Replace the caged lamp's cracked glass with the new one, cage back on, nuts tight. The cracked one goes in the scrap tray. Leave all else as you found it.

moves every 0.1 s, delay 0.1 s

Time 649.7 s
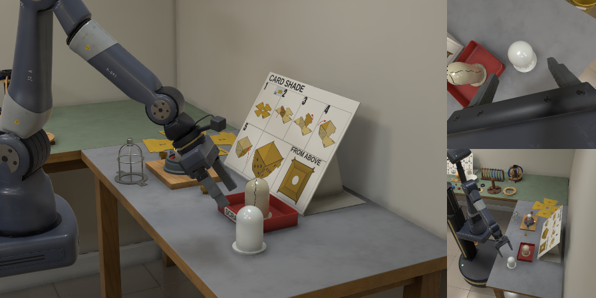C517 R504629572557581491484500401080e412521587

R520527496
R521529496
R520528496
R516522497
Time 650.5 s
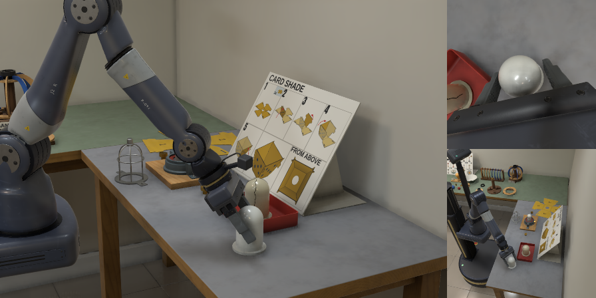C517 R516646570557581491484500401074e433531584

R500499500500500500479
hold
hold
hold
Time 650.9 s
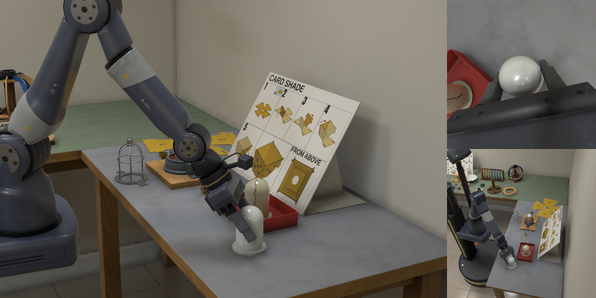C517 R516646570557581491484500401057e433531584

hold
hold
R499499500500500500494
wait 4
R499489500
R499477502
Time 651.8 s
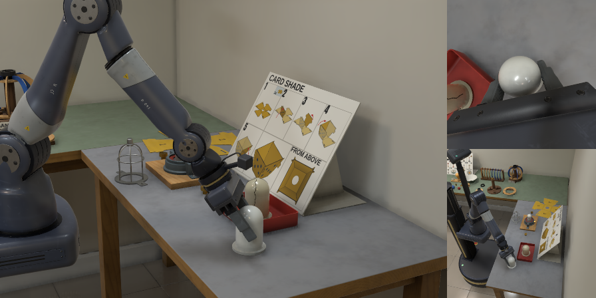C517 R516645570557581491484500401057e432530584

R495466508500498500500
R491460517500496500500
R485462529500494500500
R480468537500492500500
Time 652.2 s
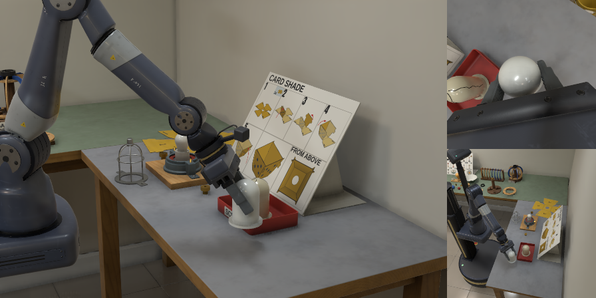C517 R512629578558581494489500401057e418523588

R477475543500490500500
R476482546500489500500
R476486548501488500500
R476488549501487500500
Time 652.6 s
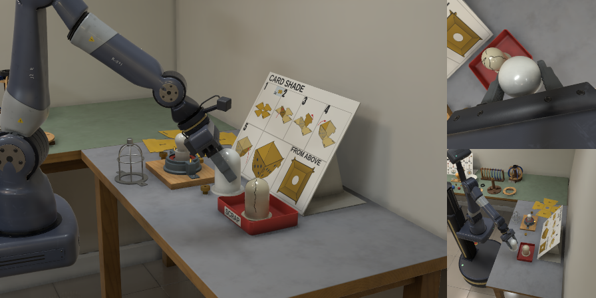C517 R501620598558581503505500400057e402519592

R477490550500487500500
R477490551500486500500
R478490551501485500500
R479490552501485500500
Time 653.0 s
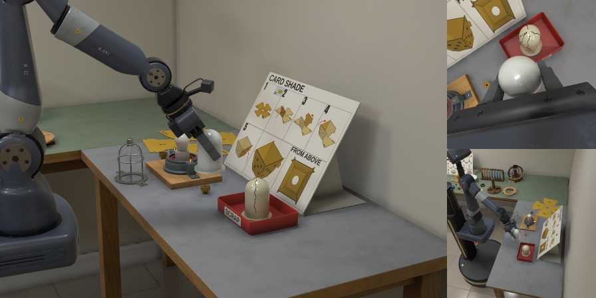C517 R491615619557581515525499403057e393518593

R481490552501485501500
R482490553501485501500
R484490553500485500500
R485490553500485500500
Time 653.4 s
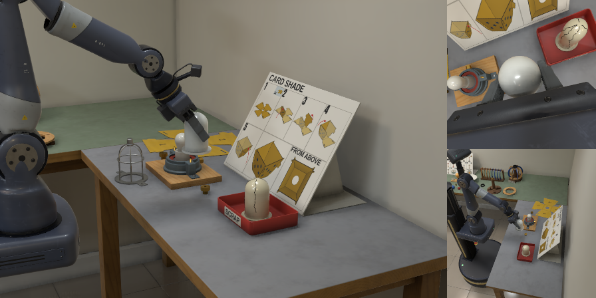C517 R483611642552581526546499411057e390517594

R486490554501486500500
R487491555501486500500
R488494554501487500500
R489497554501487500500
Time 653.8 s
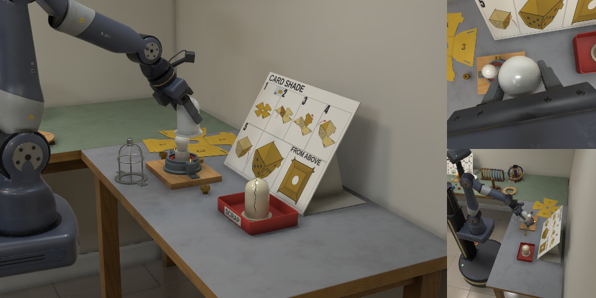C517 R476607666546581537563500422057e394518598

R489505552501488500500
R489515548500490501500
R492527536500493500500
R495535522501495500500
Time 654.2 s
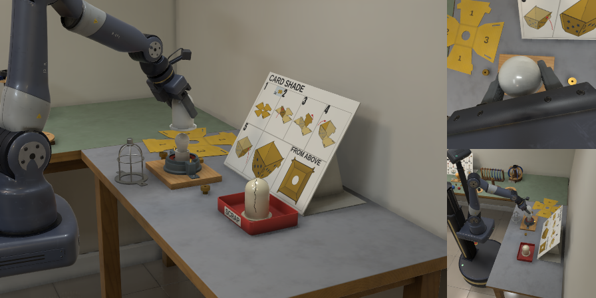C517 R472614686539582542574499432057e401520608

R497537510
R499533502
R500526499
R500521499
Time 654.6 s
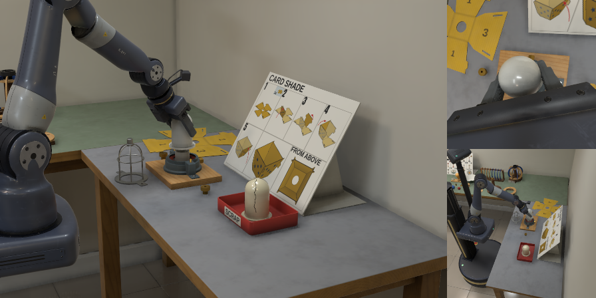C517 R471628689538581544575500434057e408524616

R500511499
hold
hold
R500503498
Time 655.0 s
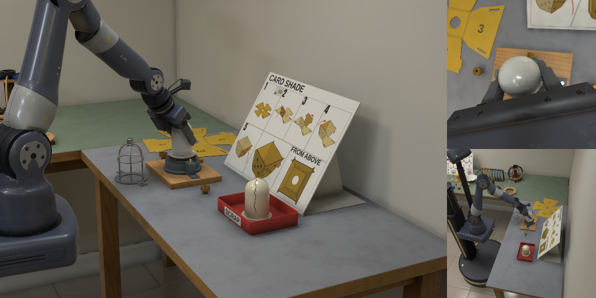C517 R471631689538581544575500434057e409524618

R500506498
R500507498
R500506499
R500503499
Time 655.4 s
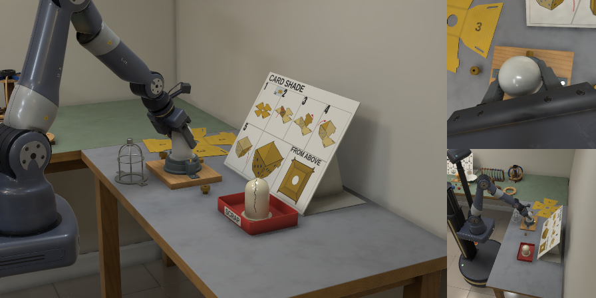C517 R471634689538581544575500434057e411525619

hold
hold
R500499499
hold
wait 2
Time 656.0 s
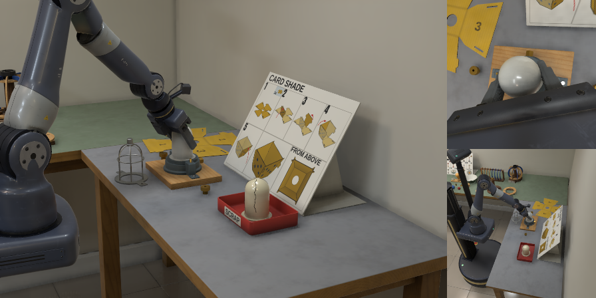C517 R471634689538581544575500434057e411525619

R500500499500500500511
hold
hold
hold
R498496498500500500512
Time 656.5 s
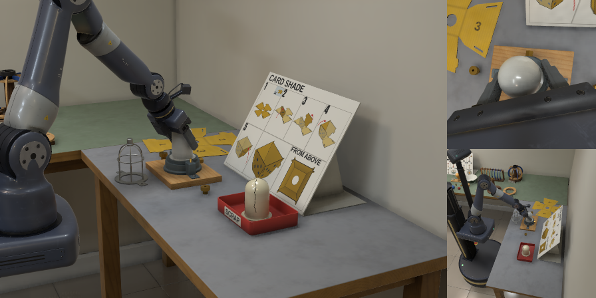C517 R471634688538581544575500434068e411525619

R495490494
R492484491
R489479488
R486476486
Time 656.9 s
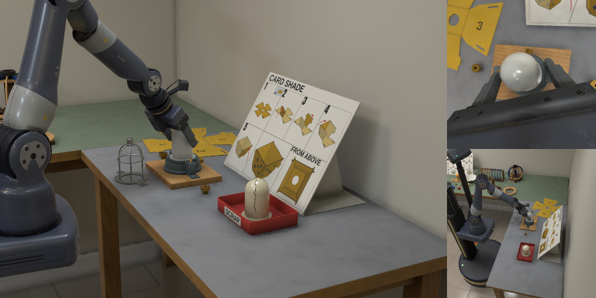C517 R469629686538581544575500434080e405522613

R482473484500499500500
R475475483500498500485
R464480483500496500500
R456489485499494501500
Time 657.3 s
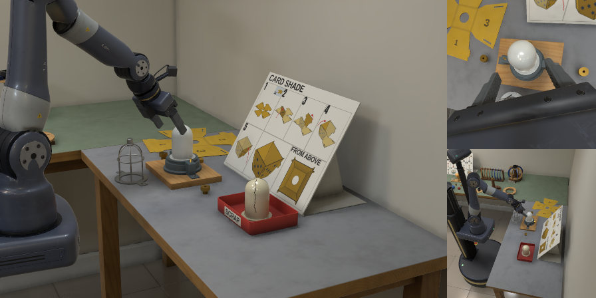C517 R459619679537581545577500436074e393518600

R452496488499492501500
R454501491499491501500
R460505493499491501500
R469507496499492501500
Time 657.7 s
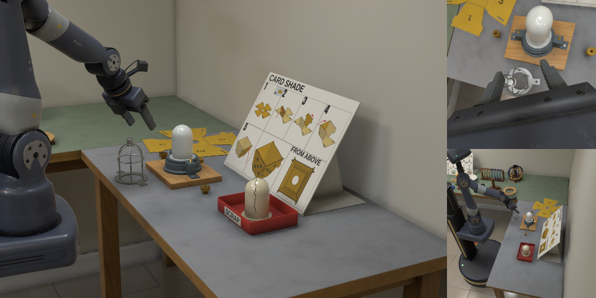C517 R439617674531582548584500445065e384517589

R483510501
R494510504500498501500
hold
R500501500
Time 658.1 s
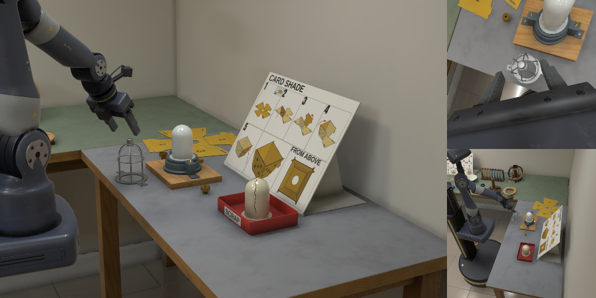C517 R433621674528583549587500451065e385517590

hold
hold
R503507504500500500463
R506514508
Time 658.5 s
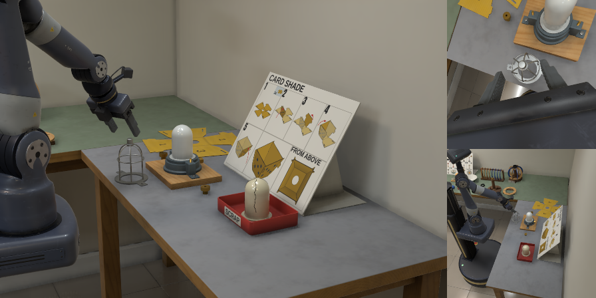C517 R433622675528583549587500451062e386517591

R506517510
R505514508
R503508505
hold
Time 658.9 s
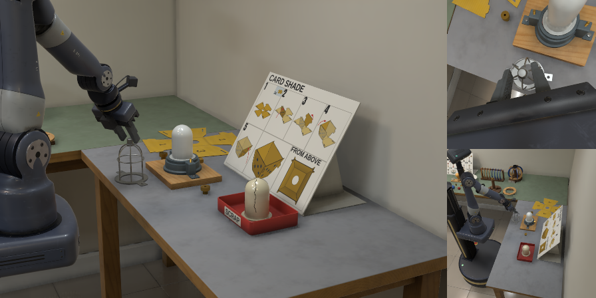C517 R435628679528583549587500451028e391518600

R500500499
R500500499500500500480
hold
hold
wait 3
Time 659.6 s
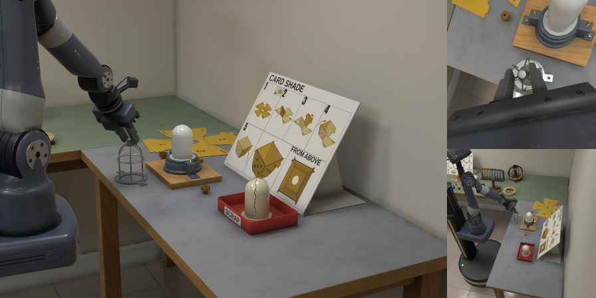C517 R435629679528583549587500451028e391518600

hold
hold
hold
hold
R501490499
